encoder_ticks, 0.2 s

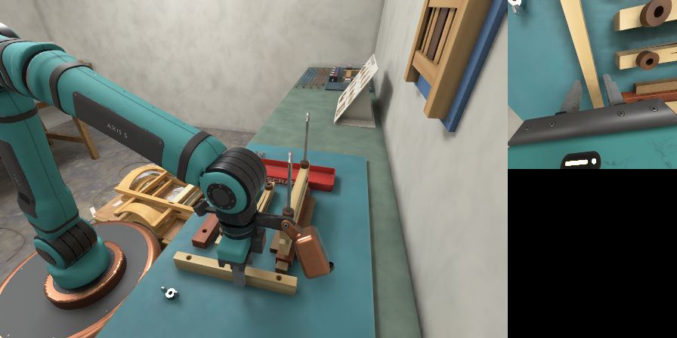R joints 2 10 102 0 67 -7, 736 -19 822, 0 0 -100, -9 100 0, 40. Camera 889 -302 1270, -33 78 -54, 93 36 -4
2066,2162,3214,2046,2814,1969,40

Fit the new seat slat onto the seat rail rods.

2066,2166,3225,2046,2798,1969,40
